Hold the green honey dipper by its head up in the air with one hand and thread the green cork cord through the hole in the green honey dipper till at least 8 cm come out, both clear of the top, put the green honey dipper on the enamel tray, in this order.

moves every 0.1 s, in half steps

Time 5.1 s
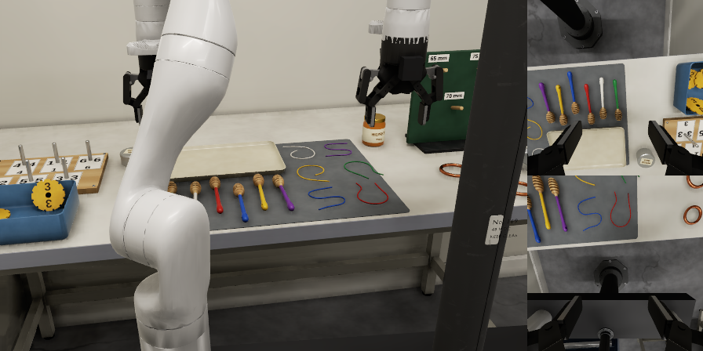C525 R558578472500600500600500508085e617479423 L450585497500600500400500492086e493489433

R500500500500500500460 L500500500500500500460
R499506519500498500460 L498514513497500500460
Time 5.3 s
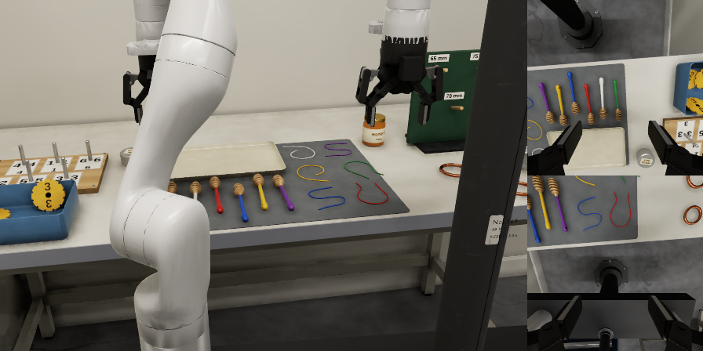C525 R558578472500600500600500508085e617479423 L450585497500600500400500492086e493489433

R498514550500494500460 L492536534493498500460
R496524579500490500500 L489556552488496496500
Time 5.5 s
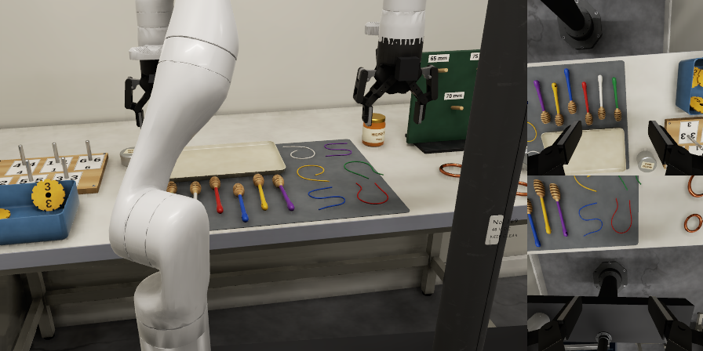C525 R558580479500600500599500511085e615480426 L449590502500600496400500491086e493492439

R496526589500488500500 L487562558486494495500
R494528592500486500460 L486568559485494497500
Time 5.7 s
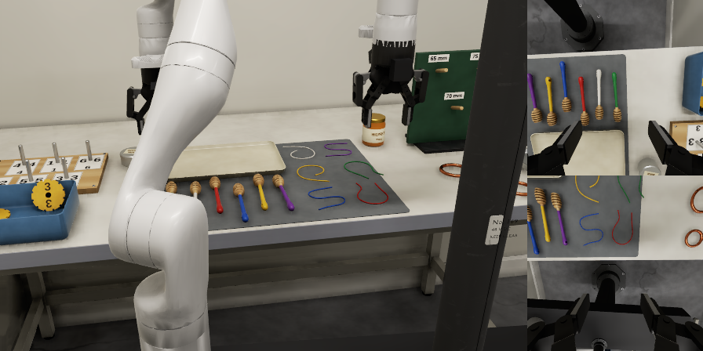C525 R557583489500600500599500516061e612483434 L448597509502600490401501489085e492499451

R494530592500486500460 L487572558484496498500
R494534592500486500464 L488574553482494497460
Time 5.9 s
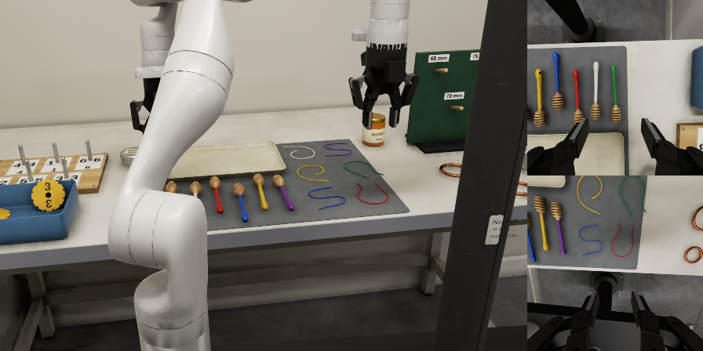C525 R557586500500600499598500521044e609487442 L447605515502599483401500487063e489509462

R493534591502486501500 L489576549478492496466
R494538590502484501500 L491572536478492496500
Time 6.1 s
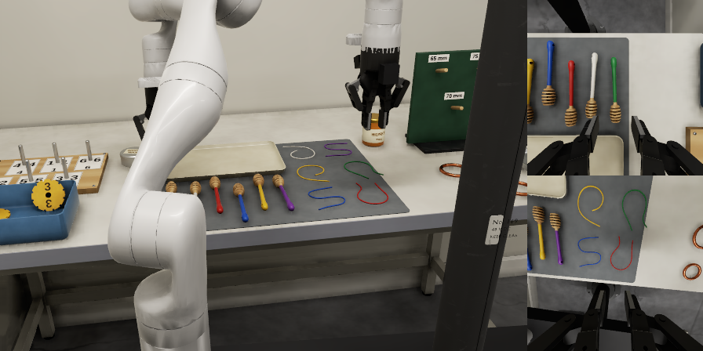C525 R556589507500600499597500525027e607492450 L446611519504597477401500485046e484520472

R495540588502482501500 L496562522478494496500
R494542585500482500500e475554564 L497538510487496498500
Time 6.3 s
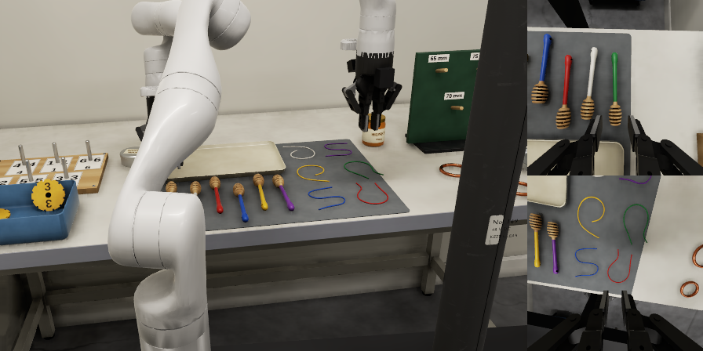C525 R556595519500600499594500534018e605497458 L445619522506594467402500482036e479530479

R495546588503482500500 L499520502494498498500
R494552580502478501500
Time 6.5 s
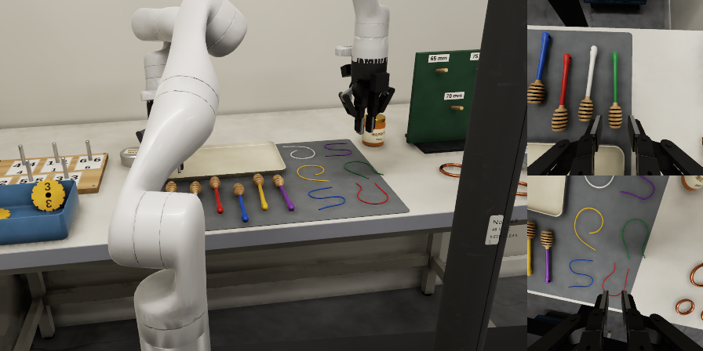C525 R555600529500600500591500541018e602504465 L445620522506594466402500482036e477533481

R495556578502476501500
R497554562500478500500e503568564
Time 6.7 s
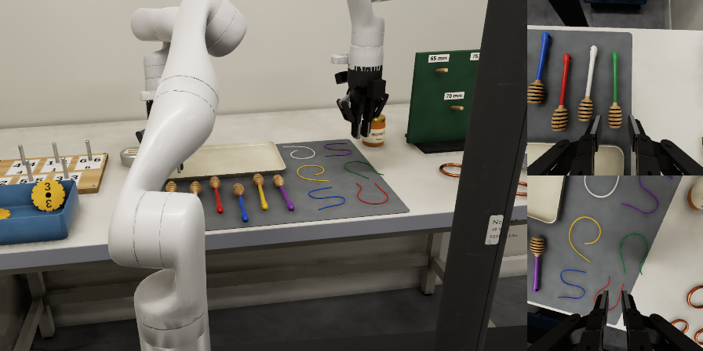C525 R555606537500600499587500549018e600512473 L445620522507594466402500482036e477533481

R495546541500482500500e521556555 L502498501
R498538530503486500500e532546548
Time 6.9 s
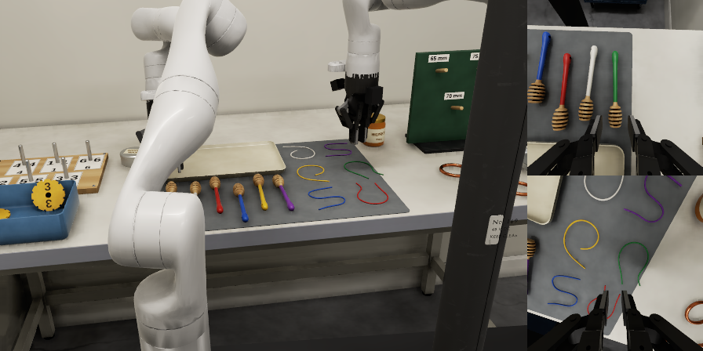C525 R555611541500600499584500554018e602519479 L445620522507594466402500482036e477533481

R498536526502486501500e533548546
R498536523502486501500e531554545
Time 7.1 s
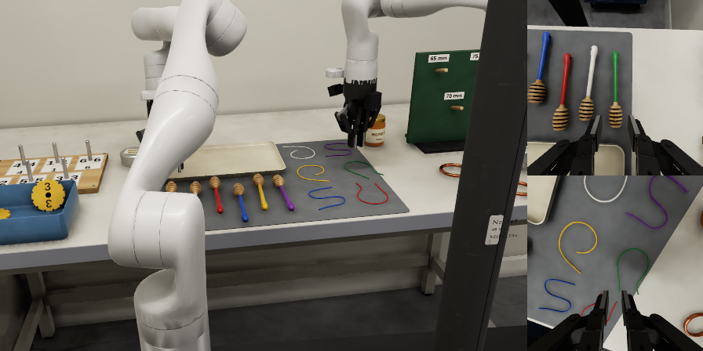C525 R554615544500600499581500559018e605524484 L445620522506594466402500482036e477533481

R500540517502484501500e534554542
R497542510502484501500e532554538
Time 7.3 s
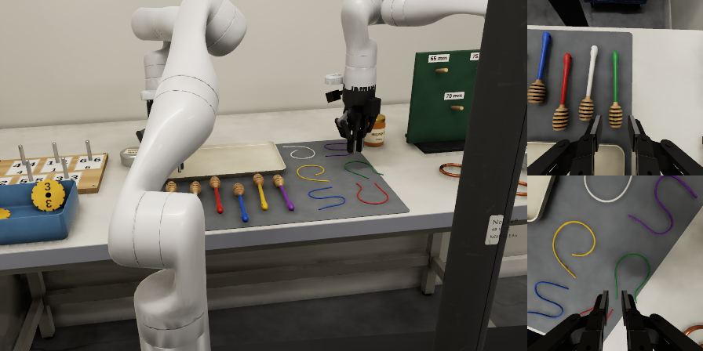C525 R554618545500600500578500563018e609531489 L445620522506594466402500482036e477533481

R500534507500488500500e525546531
R499516504500494500500e514524515
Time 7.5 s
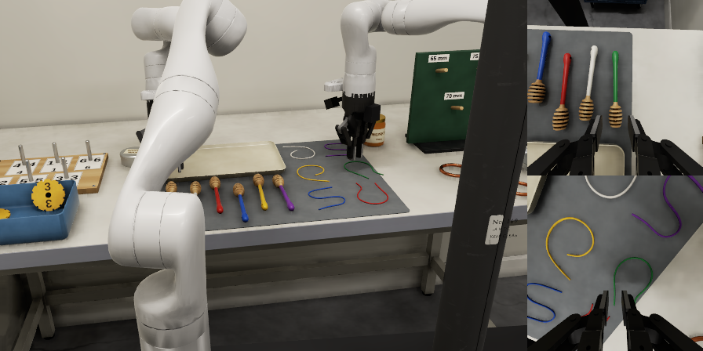C525 R554623546500600499574500567018e611536493 L445620522506594466402500482036e477533481

hold
hold
hold
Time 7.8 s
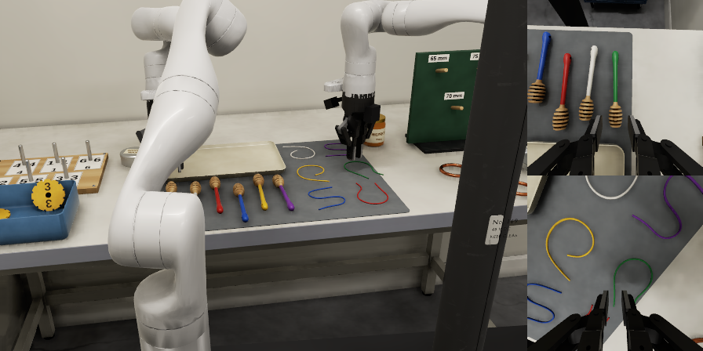C525 R554623546500600500574500567018e612537493 L445620522506594466402500482036e477533481

R500516497 L500518500
R500532497500498500500 L500536500
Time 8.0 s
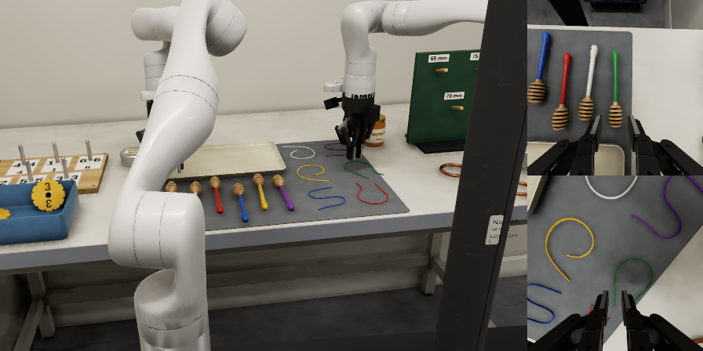C525 R554623546500600500574500567018e612537493 L445620522506594466402500482036e477533481

R501542498 L501546498
R502538501 L500540500
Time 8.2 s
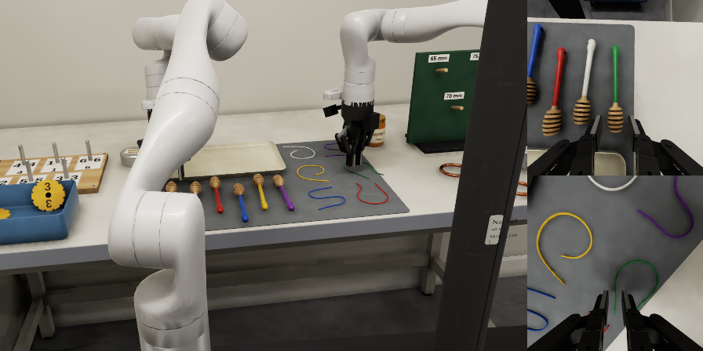C525 R554628546500600500574500568018e612539494 L445626522507594466402500482036e478536482

R500528500 L500532500
R498520499 L500522500
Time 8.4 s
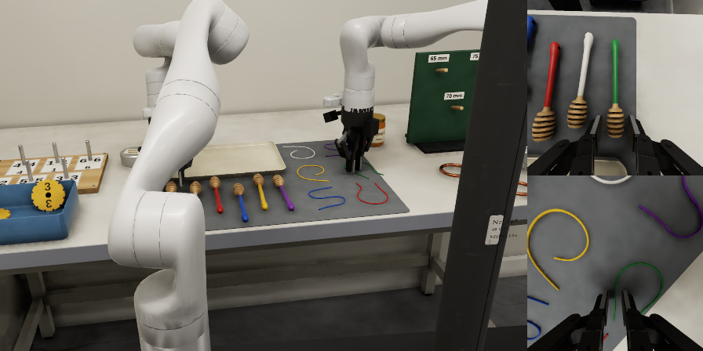C525 R554632546500600499574500568018e613540495 L445630522507594466402500482036e478537483

R500506500 L500508500
hold
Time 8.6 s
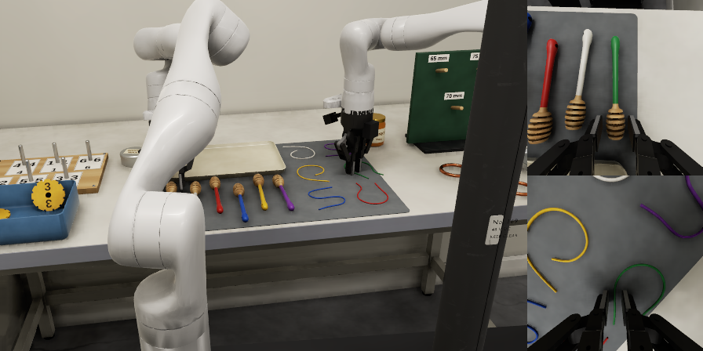C525 R554632546500600500574500568018e613540495 L445631522507594466402500482036e478538483

hold
R501504498500500500481 L499500502500500500464
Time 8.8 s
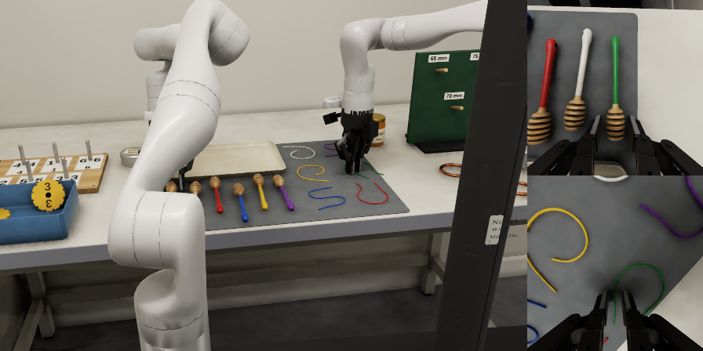C525 R554632546500600500574500568018e613540495 L445631522507594466402500482036e478538483

hold
hold
